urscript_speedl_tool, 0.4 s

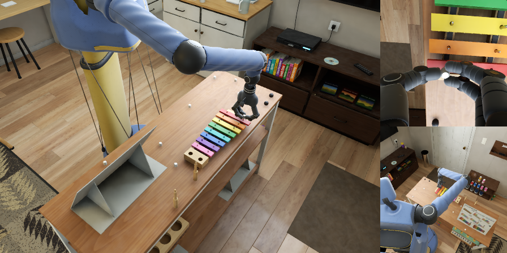R 303 1066 1170, 0 100 -1, -79 0 61, 4, tips 0 -15 158, 15 12 160, -15 12 160. Base. Camera 1131, 0 70 72, 100 -1 0

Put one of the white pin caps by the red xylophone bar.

speedl(in_tool([-0.001, 0.003, 0.024, 0.00, 0.00, 0.00]), a=5)
rq_move(253)
set_thumb([0.000, 0.000, 0.000])
set_index([0.000, 0.000, 0.000])
set_middle([0.000, 0.000, 0.000])
set_base([0.000, 0.000, 0.000])
